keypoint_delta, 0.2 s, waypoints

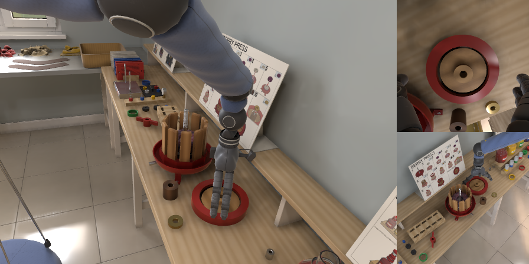R 123 611 692, 0 100 -1, -13 -1 -99, 152, tips 0 -119 156, 15 118 161, -15 117 161. Base. Camera 1452, 4 50 86, 100 -8 0

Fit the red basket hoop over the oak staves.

R501538499499500500501501500t500500500i500501500m500501500 B500500500
